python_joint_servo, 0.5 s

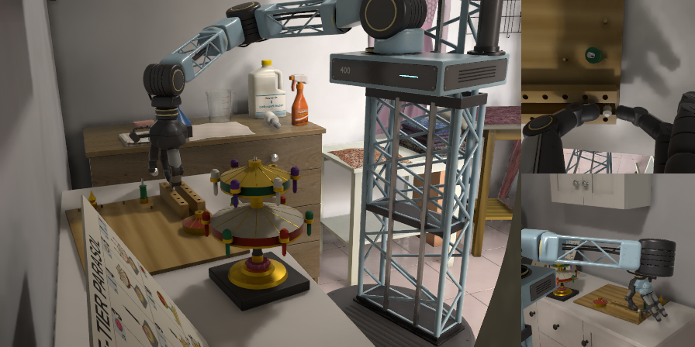R joints 80 91 73 109 -97 74 135, 590 -298 848, 1 1 -100, -26 -97 -1, 23, tips 0 -25 158, 30 122 159, 0 22 160, -30 124 157. Torso joints 640. Base. Camera 1204 899 1283, -58 -76 -30, -79 61 -2
arm.servo_j([1.403, 1.596, 1.272, 1.908, -1.693, 1.289, 2.361])
arm.gripper.move(0.023)
arm.move_thumb(0.000, -0.025, 0.158)
arm.move_index(0.030, 0.122, 0.159)
arm.move_middle(0.000, 0.022, 0.160)
arm.move_ring(-0.030, 0.124, 0.157)
torso.move(0.640)
base.move(0.000, 0.000, 0.000)

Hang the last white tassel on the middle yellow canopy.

arm.servo_j([1.404, 1.604, 1.272, 1.907, -1.701, 1.291, 2.362])
arm.gripper.move(0.014)
arm.move_thumb(0.000, -0.020, 0.158)
arm.move_index(0.030, 0.125, 0.157)
arm.move_middle(0.000, 0.017, 0.160)
arm.move_ring(-0.030, 0.125, 0.157)
torso.move(0.638)
